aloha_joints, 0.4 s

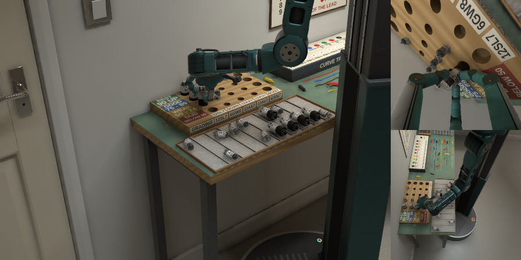R joints 17 -1 84 -63 -94 -48, 337 -252 84, 14 -55 -82, 73 62 -28, 27, tips 0 -24 152, 16 9 150, -20 12 152. Torso joints 824. Base. Camera 450 1356 859, -4 -87 -49, -100 8 -4
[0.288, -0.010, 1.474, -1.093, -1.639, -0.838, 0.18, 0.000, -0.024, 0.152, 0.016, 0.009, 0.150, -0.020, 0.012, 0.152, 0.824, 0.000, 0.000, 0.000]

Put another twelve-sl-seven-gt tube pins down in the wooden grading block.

[0.274, -0.011, 1.447, -1.089, -1.637, -0.806, 0.08, 0.000, -0.019, 0.150, 0.016, 0.009, 0.151, -0.015, 0.007, 0.149, 0.824, 0.000, 0.000, 0.000]
